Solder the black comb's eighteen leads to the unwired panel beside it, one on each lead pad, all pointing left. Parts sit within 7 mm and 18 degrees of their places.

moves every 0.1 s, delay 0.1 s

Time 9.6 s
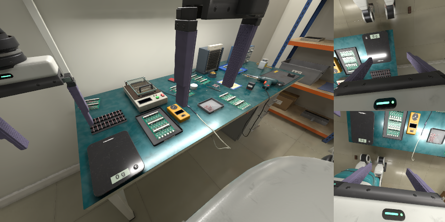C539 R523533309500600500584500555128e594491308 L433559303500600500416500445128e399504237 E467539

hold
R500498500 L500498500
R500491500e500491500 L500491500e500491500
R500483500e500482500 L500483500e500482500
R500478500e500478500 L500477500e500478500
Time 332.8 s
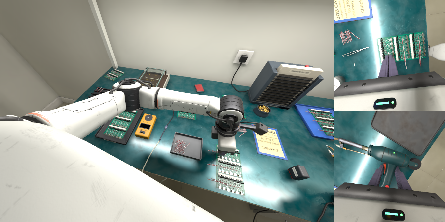C550 R663627259509600500510499401043e631532195 L560626302524597494476500403001e471564323 E527550

R500500500500500500500
R500500500500500500525
hold
hold
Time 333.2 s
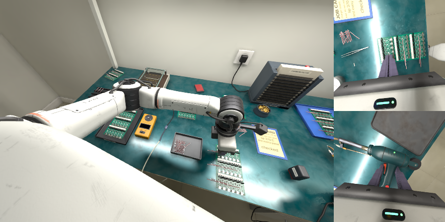C550 R664627259509600500510499401043e631532195 L560626302524597494476500403001e471564323 E527550

hold
hold
hold
hold
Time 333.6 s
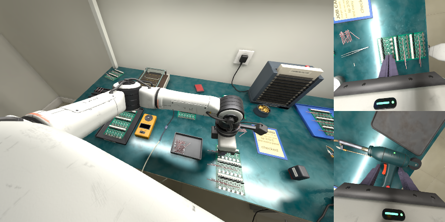C550 R664627259509600500510499401068e631532195 L560626302524597494476500403001e471564323 E527550

hold
hold
hold
hold
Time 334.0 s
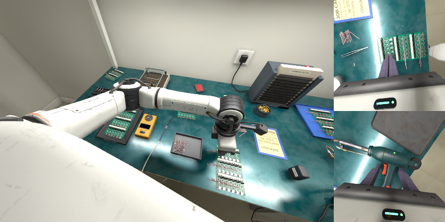C550 R664627259509600500510499401068e631532195 L560626302524597494476500403001e471564323 E527550

R499495500
R499486500
R498478500500502501500
R497474500500505501500
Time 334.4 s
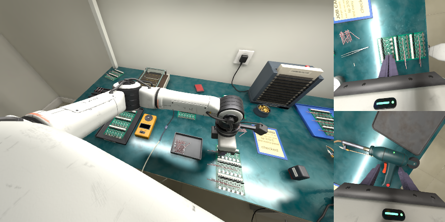C550 R663623259509600500510499400068e631532194 L560626302524597494476500403001e471564323 E527550

R498476500500509500500
R499480500501511500500
R499488501501509500500
hold
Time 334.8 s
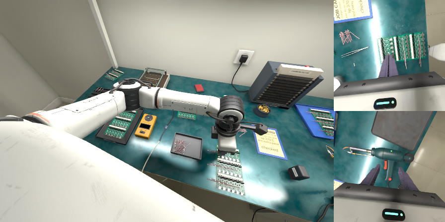C550 R662613260508600500496500400068e630530191 L560626302524597494476500403001e471564323 E527550

R500500500
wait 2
R500501500
R502508499
R505516498e501500506
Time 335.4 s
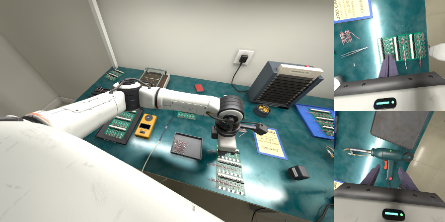C550 R662613260508600500494500400068e630530191 L560626302524597494476500403001e471564323 E527550

R505523498
R504526500
R503525499
R502519499
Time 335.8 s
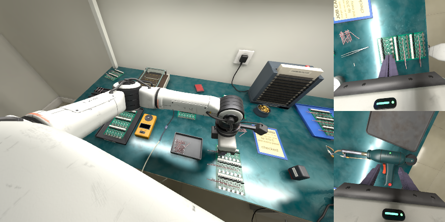C550 R664623259508600499494500400068e631531194 L560626302524597494476500403001e471564323 E527550

R501510500
hold
R500500500
R500500500500500500494
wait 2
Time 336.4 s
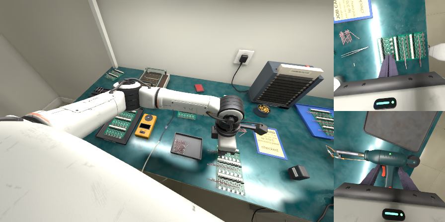C550 R665627259508600500495500400068e631532195 L560626302524597494476500403001e471564323 E527550

hold
R500500500500500500494
hold
R500500500500500500494
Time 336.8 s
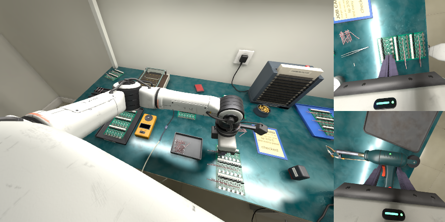C550 R665627259508600500495500400056e631532195 L560626302524597494476500403001e471564323 E527550

hold
R500500499500500500494
hold
R500500500500500500494
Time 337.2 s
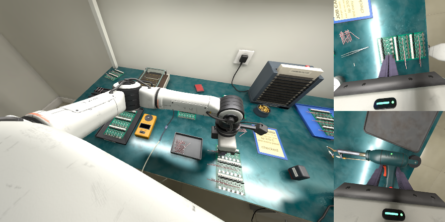C550 R665627259508600500495500400047e631532195 L560626302524597494476500403001e471564323 E527550

hold
hold
hold
R500498500500500500494
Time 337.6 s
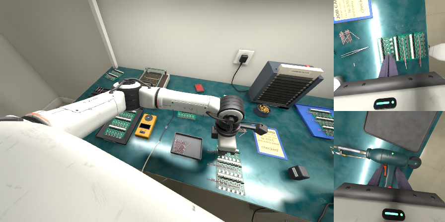C550 R665627259508600499495500400045e631532195 L560626302524597494476500403001e471564323 E527550

R500491500
R500482501
R500471501
R500462501
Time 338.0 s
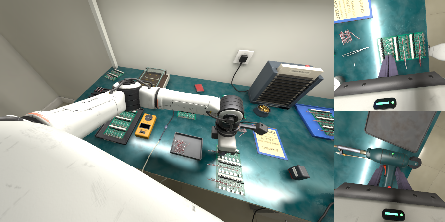C550 R664624259508600499495500400044e631531194 L560626302523597494476500403001e471564323 E527550

R500458500
R500460500
R500466500e499491498
R500474500e499492499
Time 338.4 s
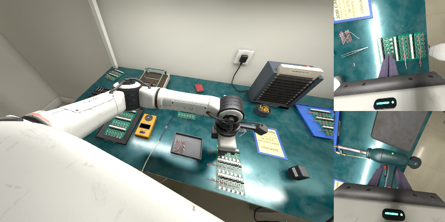C550 R665606259508600500495500400044e630529190 L560626302524597494476500403001e471564323 E527550

R500486501
hold
R500499500
R500499500
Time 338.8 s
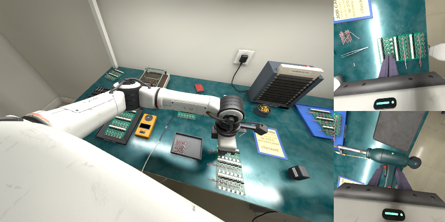C550 R664600259508600499495500400044e630526190 L560626302524597494476500403001e471564323 E527550

hold
hold
hold
hold
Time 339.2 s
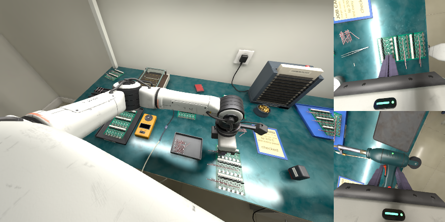C550 R664600259508600499495500400044e630527190 L560626302524597494476500403001e471564323 E527550

hold
hold
hold
R501490500499496498500 L500497500
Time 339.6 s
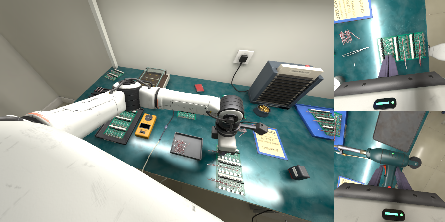C550 R664600259508600499495500400044e630527190 L560626302524597494476500403001e471564323 E527550

R500481500498491496500 L500494500
R492477504497488494500 L499493500
R484480507496485493500 L498494501
R479486510496484493500
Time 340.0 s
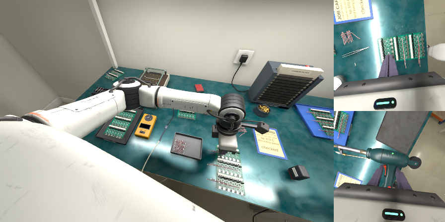C550 R663593259514599498506497400044e629525190 L560624302523597494476500403001e471564323 E527550

R477492511496484494500 L499499501
R477496512496483494500
R478498512496483494500
R478499511496484494500
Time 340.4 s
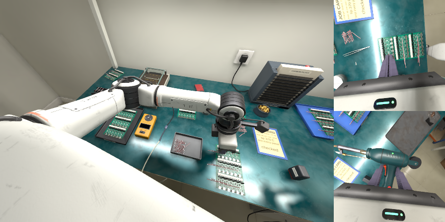C550 R654589264525597497531489405044e630524191 L559623302523597494476500403001e471563324 E527550

R478499511496484494500e500492509
R479498511496484493500
R479498511496484493500
R479499511496484494500
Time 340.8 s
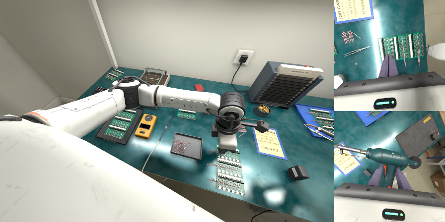C550 R644589269536593499551479417044e630521196 L559624302523597494476500403001e471563324 E527550

R479499511497483494500
R479498511497483494500
R478498511496484493500
R478499512496484493500
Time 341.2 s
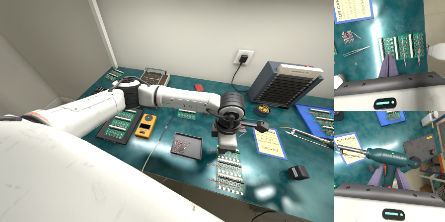C550 R635589274545589504568469434044e630519201 L559624302523597494476500403001e471563324 E527550

R478499512496484493500e497490519
R478498512496484494500
R478498513496484494500
R477499513496484494500
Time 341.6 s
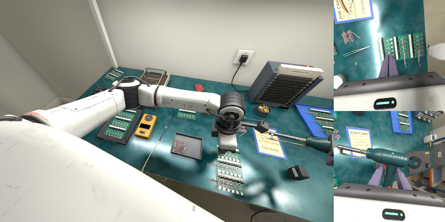C550 R625588279552585511578457454044e628515209 L559624302523597494476500403001e471563324 E527550

R476500513497483493500
R475503513497483493500
R475508513496484493500
R480517511496485494500
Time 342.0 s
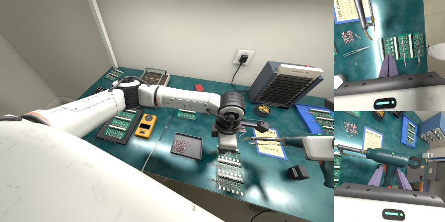C550 R615589285557580520582447478044e626513220 L559624302523597494476500403001e471563324 E527550

R487523508497486495500
R493523503499492497500e497508514
R497519501500497499500e498505509
R499510500
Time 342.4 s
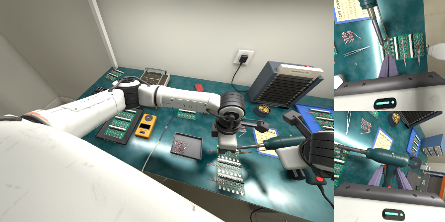C550 R608598289559576528580440496044e623515229 L559624302523597494476500403001e471563324 E527550

R500502500
hold
hold
hold
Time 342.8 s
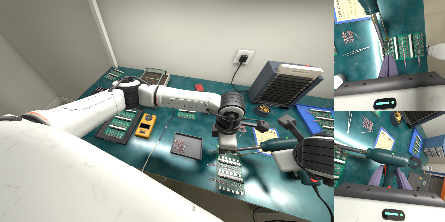C550 R608601289559576528580440496044e623516230 L559623302523597494476500403001e471563324 E527550

hold
hold
hold
hold
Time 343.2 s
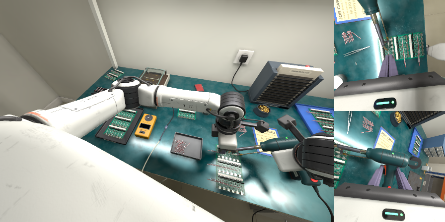C550 R608601289559576528580440496044e623516230 L559623302523597494476500403001e471563324 E527550

hold
hold
hold
hold
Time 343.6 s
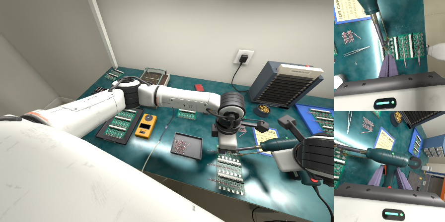C550 R608601289559576528580440496044e623516230 L559624302523597494476500403001e471563324 E527550

hold
hold
hold
hold
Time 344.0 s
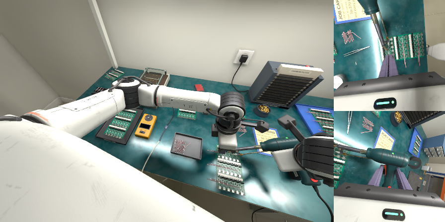C550 R608601289559576528580440496044e623516230 L559624302523597494476500403001e471563324 E527550

R499501500 L501503499
R498504500 L502506499
R497506501 L502507499
R498505501 L501506499
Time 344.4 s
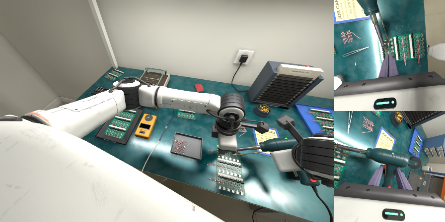C550 R608602289559576528580440496044e623517231 L560625302523597494476500403001e471564323 E527550

R499504500
R499503500
hold
hold
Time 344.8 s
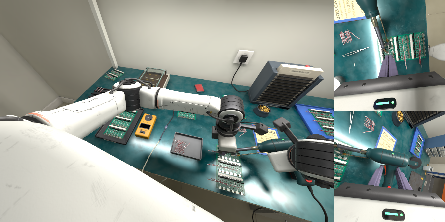C550 R607604289558576528580440496044e623518232 L560626302523597494476500403001e471564323 E527550

hold
hold
hold
hold
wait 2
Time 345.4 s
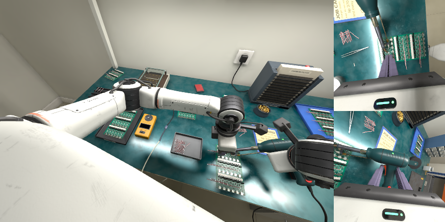C550 R607604289558576528580440496044e623518232 L560626302523597494476500403001e471564323 E527550

hold
hold
hold
hold
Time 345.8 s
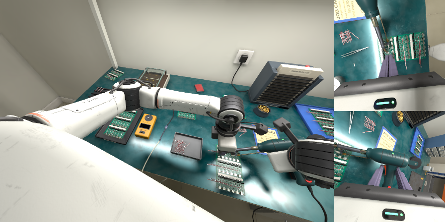C550 R607604289558576528580440496044e623518232 L560626302523597494476500403001e471564323 E527550

hold
R500499500
R503495499
R506491498
R511491496
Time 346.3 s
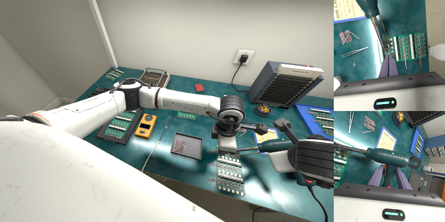C550 R608603289559576528580440496044e623517232 L560626302523597494476500403001e471564323 E527550

R513494495
R508496497
R502498499500501499500
R500499500
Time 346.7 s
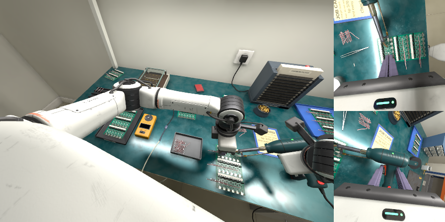C550 R612601287558576528580440496044e625516226 L560626302523597494476500403001e471564323 E527550

hold
hold
hold
hold
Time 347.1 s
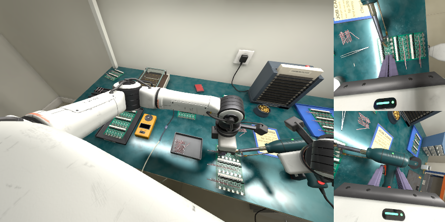C550 R612601287559576527579439496044e625516227 L560626302524597494476500403001e471564323 E527550

hold
hold
hold
R500499500500500500508 L500500500500500500510
L500500500500500500507
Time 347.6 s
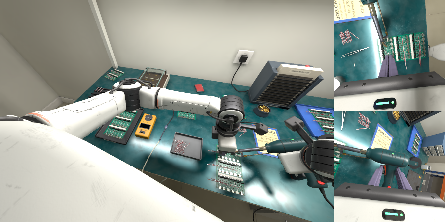C550 R612601287559576527579439496044e625516227 L560626302524597494476500403001e471564323 E527550

hold
R500499500500500500508
hold
hold
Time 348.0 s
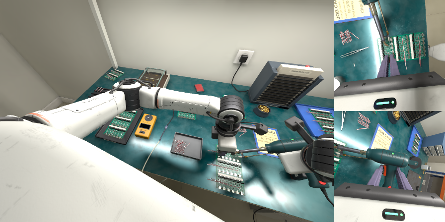C550 R612601287559576527580440496045e625516226 L560626302523597494476500403007e471564323 E527550

hold
R499499500501500500508 L498495500
L496486500
L488477504500499500500
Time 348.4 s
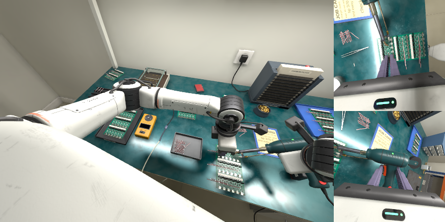C550 R612601287559576527580440496046e625516226 L560626302523597494476500403007e471564323 E527550

L476472510500497499500
L463475519500493498500
L452484527499489498500
R500499500 L446492532499486498500
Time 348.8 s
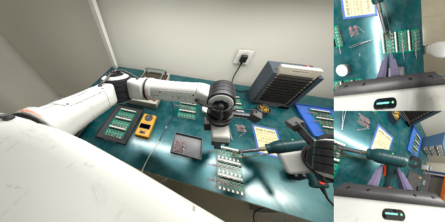C550 R612601287559576528580440496046e625516226 L550615306526597496481501402007e460560328 E527550

L444498534499485497500
L446500534499485497500
L447500533500485497500
L449500532500485497500
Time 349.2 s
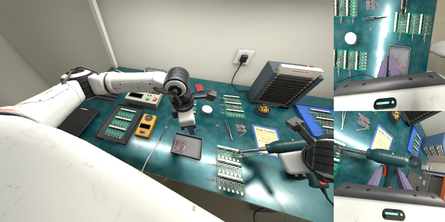C550 R612601287559576528580440496046e625516226 L526612321531595501503500400007e431559328 E527550

L450500531500485498500
L451500531501485498500
L452500531501485497500
L453500530501485497500
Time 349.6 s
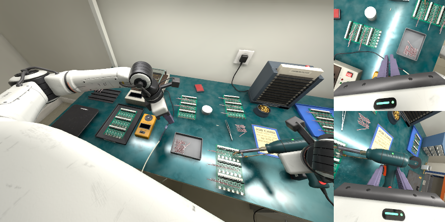C550 R612601287559576528580440496046e625516226 L504612335534593509526500404007e406554320 E527550

L453500530502485497500
L453500530502485497500
L453499531502485497500
L453500530502484497500
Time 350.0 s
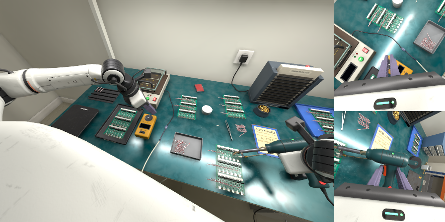C550 R612601287559576528580440496046e625516226 L483612348536591519548500412007e388546307 E527550

L453500530502484498500
L452499531502485498500
L452499531502485498500
L451500530503485498500
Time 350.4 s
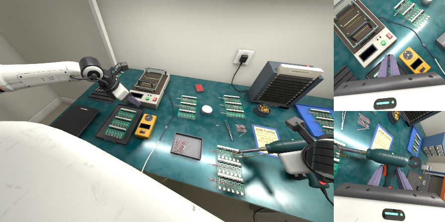C550 R612601287559576528580440496046e625516226 L462612361534589530567500426007e380537297 E527550

L450500531503485498500
L448499532503485498500
L448499533503485498500
L446500533503485499500
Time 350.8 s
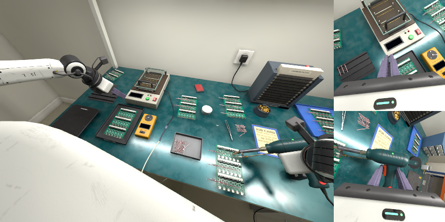C550 R612601287559576528580440496046e625516226 L439612375529587541582500443007e376531290 E527550

L444500534504484499500
L443500535504485499500
L442502534503486499500
L448507531503488499500
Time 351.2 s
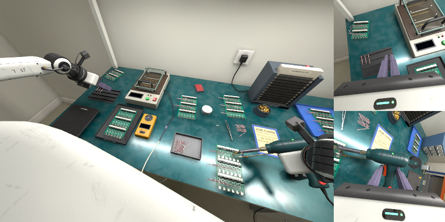C550 R612601287559576528580440496046e625516226 L415612390520584551593500463007e376530289 E527550

L458514525503491500500
L473518516502494501500
L489519507
L498515501
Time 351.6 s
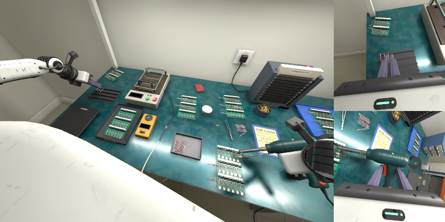C550 R612601287559576528580440496046e625516226 L396617401514582556597500477007e378535293 E527550

hold
hold
L501500500
hold
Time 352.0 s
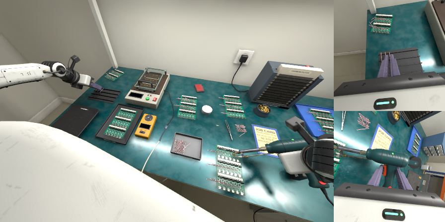C550 R612601287559576528580440496046e625516226 L395621401513582556597500477007e378536294 E527550

hold
R500499500500500500504 L501501501
L501505503
L502508506
L502510507499500499500
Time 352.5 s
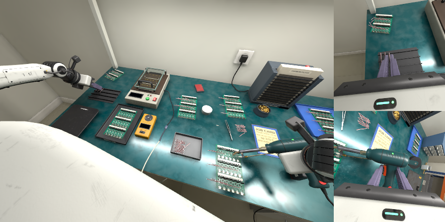C550 R612601287559576527580440496046e625516226 L396622402513582556597500477007e379537295 E527550

R499499500500500500504 L501509506
L501505503500500500500
R500499500 L500502501
hold
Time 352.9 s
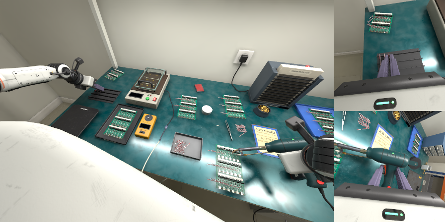C550 R612601287559576527580440496044e625516226 L397625404514582556597499477007e381540298 E527550

hold
L500500500500500500497
hold
hold
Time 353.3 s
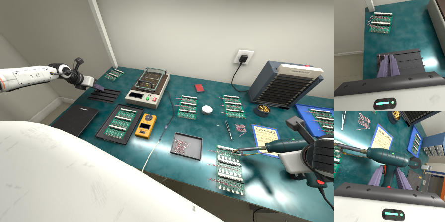C550 R612601287559576527580440496044e625516226 L397625404513582556597500477007e381541298 E527550

hold
hold
hold
L500499499
L499496497500500500497
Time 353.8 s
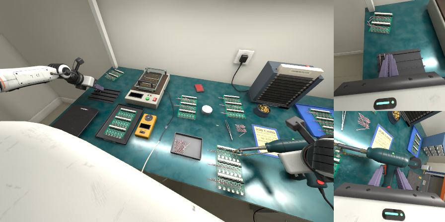C550 R612601287559576527580440496044e625516226 L397625404513582556597500477001e381541298 E527550

L499493495
L498492494
L498492495500500500504
L499495497
